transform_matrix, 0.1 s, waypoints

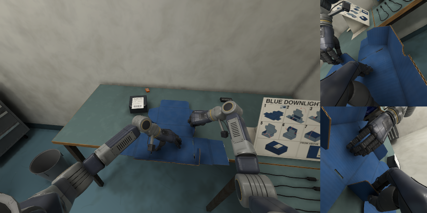R 638 -131 61, 41 7 -91, -6 100 5, 0, tips 15 40 124, 21 54 125, 5 53 126, -12 48 122, -27 50 109. L 502 9 14, 2 -4 -100, -26 96 -4, 96, tips 15 16 120, 21 -107 124, 4 -107 125, -12 -108 121, -28 -106 101. Base. Camera 115 10 645, 75 8 -66, 11 -99 0
right matrix: -0.909 -0.062 0.412 0.638 -0.036 0.997 0.071 -0.131 -0.415 0.050 -0.909 0.061; gripper: 0.000; thumb: 0.015 0.040 0.124; index: 0.021 0.054 0.125; middle: 0.005 0.053 0.126; ring: -0.012 0.048 0.122; little: -0.027 0.050 0.109
left matrix: -0.965 -0.260 0.018 0.502 -0.260 0.965 -0.041 0.009 -0.006 -0.044 -0.999 0.014; gripper: 0.096; thumb: 0.015 0.016 0.120; index: 0.021 -0.107 0.124; middle: 0.004 -0.107 0.125; ring: -0.012 -0.108 0.121; little: -0.028 -0.106 0.101
base: 0.000 0.000 0.000

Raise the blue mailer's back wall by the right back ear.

right matrix: -0.764 -0.063 0.643 0.619 -0.016 0.997 0.079 -0.130 -0.646 0.050 -0.762 0.070; thumb: 0.017 0.053 0.119; index: 0.021 0.046 0.122; middle: 0.005 0.049 0.124; ring: -0.012 0.049 0.122; little: -0.028 0.052 0.109
left matrix: -0.966 -0.258 -0.003 0.501 -0.258 0.966 0.000 0.010 0.002 0.001 -1.000 0.003; thumb: 0.015 0.017 0.120; index: 0.021 -0.108 0.123; middle: 0.001 -0.110 0.126; ring: -0.013 -0.108 0.121
base: 0.000 0.001 0.000
